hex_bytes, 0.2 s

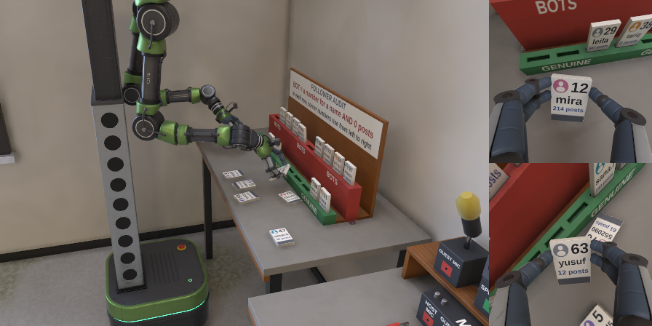R 157 728 1490, 63 78 -6, -38 24 -90, 53, tips 0 -34 145, 12 36 147, -12 36 146. L -7 721 1880, 70 71 11, 5 10 -99, 53, tips 0 35 145, 12 -35 147, -12 -35 147. Base. Camera 824, 1 43 90, 100 -1 0

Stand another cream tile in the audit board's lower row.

86979E7F696AA2F698B3F8008008008008008008008008009247F88CD89CAEB747B3C800800800800800800800800800800800800
